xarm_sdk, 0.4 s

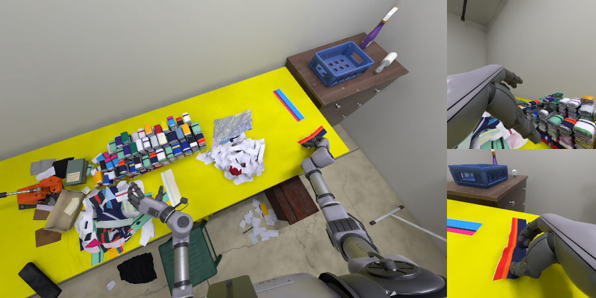R 471 -579 789, 53 8 -84, 16 -99 1, 45, tips 15 17 124, 23 77 125, 5 77 125, -11 40 66, -27 38 60. L 378 282 932, 81 32 -49, -11 -74 -66, 96, tips 15 12 123, 26 -105 124, 5 -106 125, -16 -106 122, -40 -102 103. Base. Camera 215 -12 1619, 36 -8 -93, -21 -98 0
right.set_servo_cartesian([470.6, -579.2, 789.0, 179.2, -32.5, 9.9])
right.set_gripper_position(398)
right.move_thumb(15.1, 16.8, 124.4)
right.move_index(23.2, 76.6, 124.9)
right.move_middle(5.0, 76.9, 125.0)
right.move_ring(-11.3, 39.7, 66.3)
right.move_little(-27.0, 37.6, 59.7)
left.set_servo_cartesian([377.9, 282.3, 931.6, -126.7, -34.2, -45.6])
left.set_gripper_position(850)
left.move_thumb(15.0, 12.0, 123.1)
left.move_index(25.9, -105.4, 124.4)
left.move_middle(5.0, -106.2, 125.3)
left.move_ring(-16.1, -106.4, 121.7)
left.move_little(-39.7, -102.0, 103.2)
base.move(0.0, 0.0, 0.0)

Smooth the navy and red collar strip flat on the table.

right.set_servo_cartesian([474.4, -576.0, 790.0, 169.7, -31.2, 13.6])
right.set_gripper_position(395)
right.move_thumb(15.3, 17.0, 124.4)
right.move_index(23.1, 76.2, 124.9)
right.move_middle(5.0, 76.7, 125.0)
right.move_ring(-11.5, 39.7, 66.4)
right.move_little(-27.4, 37.9, 60.0)
